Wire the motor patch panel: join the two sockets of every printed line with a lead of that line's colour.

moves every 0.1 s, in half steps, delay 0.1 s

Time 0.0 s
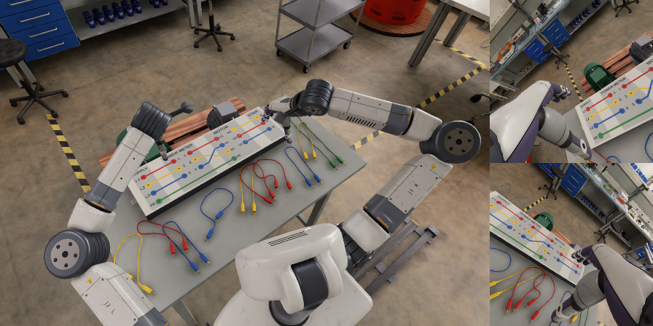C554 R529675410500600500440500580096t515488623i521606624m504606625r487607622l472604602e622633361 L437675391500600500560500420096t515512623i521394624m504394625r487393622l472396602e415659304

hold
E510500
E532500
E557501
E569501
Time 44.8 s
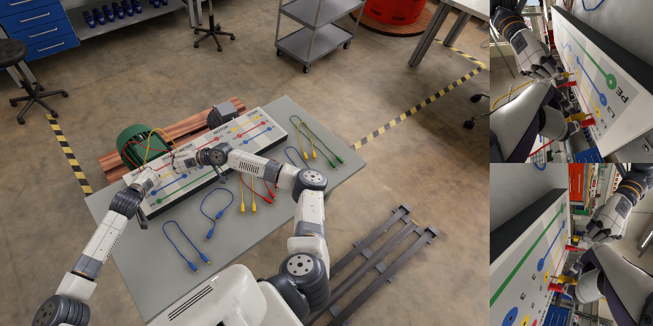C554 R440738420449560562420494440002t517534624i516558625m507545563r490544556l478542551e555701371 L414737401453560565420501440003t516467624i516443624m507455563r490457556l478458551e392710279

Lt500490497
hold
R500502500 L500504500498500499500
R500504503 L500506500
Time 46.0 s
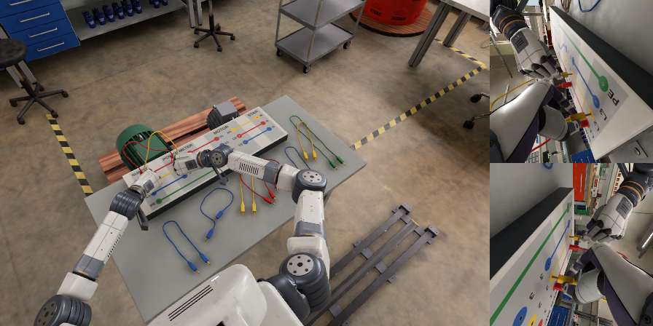C554 R440741421450559563420495440002t517534624i516558625m507545563r490544556l478542551e555702370 L414741401454562563420501440003t515466624i516443624m507455563r490457556l478458551e392710279

hold
hold
Rt500509497
R500506500t500513496i502487495 L499506502t502481493i503519492m500500501l501501501
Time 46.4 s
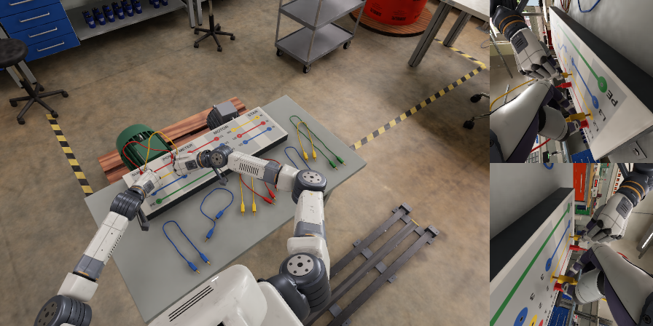C554 R440741421450559563420495440002t516534624i516558625m507545563r490544556l478542551e555702370 L414741401454562563420501440003t515466624i516443624m507455563r490457556l478458551e392710279

R500512503t501514495i503486494 L497512500t504469486i506529484r500500501
R500516503t502516495i503484494 L497518500t505466484i507532482
R502522504t503520493i504481492 L494522501i507532481r500500499
R502524507t504523491i504477490 L494526501m500500499l500499500
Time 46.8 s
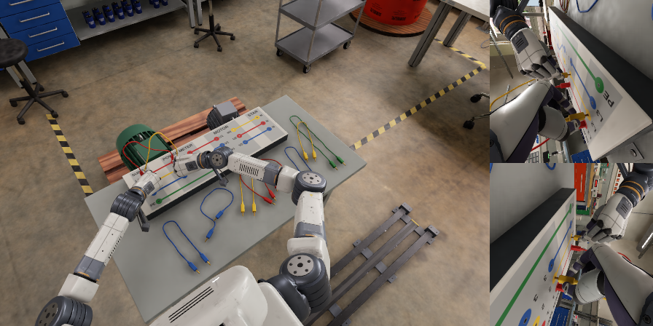C554 R440742421449559563420495440002t515535623i517558624m507545563r490544556l478542551e555703370 L414742401454562564420502440001t515465624i516443624m507455563r490457557l479459551e393711279

R502526507t504525489i503473487 L493526500i507533481r500499499
R504534508t505528487i503470484 L490532500
R503534510t507531484i507467482 L489538502
R503538510 L489542502
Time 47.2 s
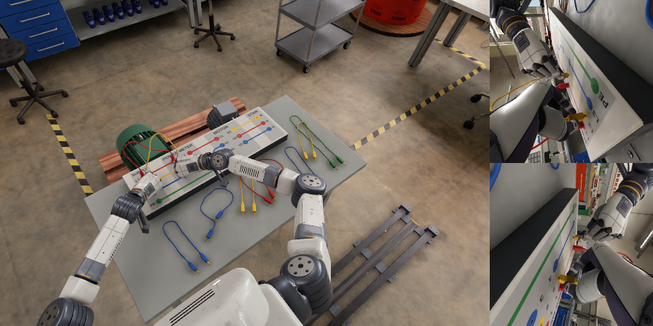C554 R441744421449558563420494440000t514537623i516558625m507545563r490544556l478542551e554705369 L414743400454561565419503441000t513465623i516443624m507455563r490457556l478458551e393712278

R502540511 L486546502t507466483i506531483
Rt506531484i507467482
hold
hold
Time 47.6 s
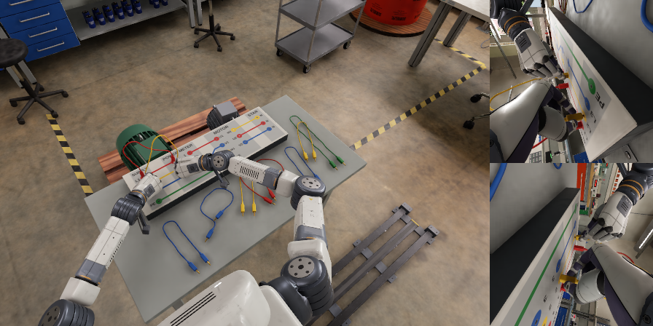C554 R441745421448558563420494440000t513538623i516559625m507545563r490544556l478542551e553706369 L414744400455560566419503441000t510464623i516443624m507455563r490457556l478458551e393713278

R501536508
L485542504
L484546505
L482548504
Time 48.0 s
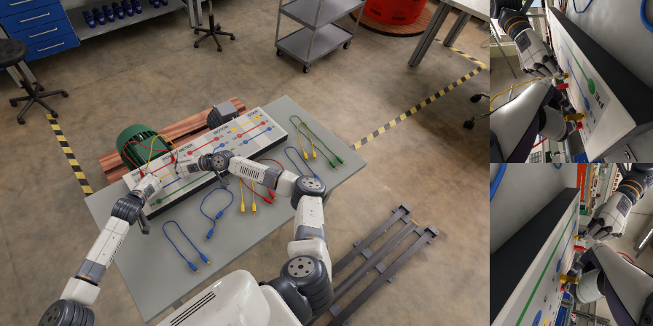C554 R441745421448558563420494440000t513538623i516559625m507545563r490544556l478542551e554707369 L414744400455560566419504441000t509463623i516443624m507455563r490457556l478458551e393713278

L481544506
L481544506
hold
hold
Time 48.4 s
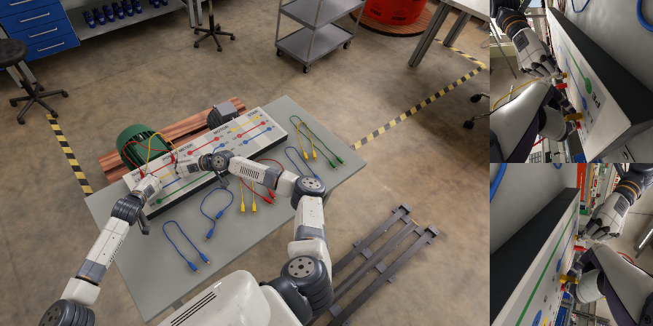C554 R441745421448557563420494440000t513538623i516559625m507545563r490544556l478542551e554707369 L413745400455560566419504441000t509463623i516442624m507455563r490457556l478458551e394713278

hold
R501524508 L485530504
R501514506 L490516503
R500504503 L494504501
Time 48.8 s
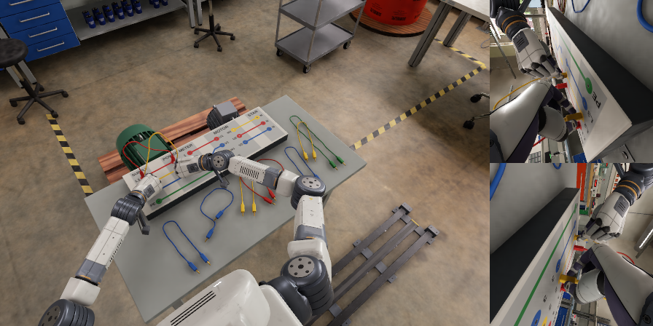C554 R441745421449558563420494440000t513537623i516559625m507545563r490544556l478542551e554706369 L413745400455561565419503441000t510463623i516442624m507455563r490457556l478458551e393713278

R500496500 L497494500
R501494498 L498494499
L498496499
Rt503525488i505474487
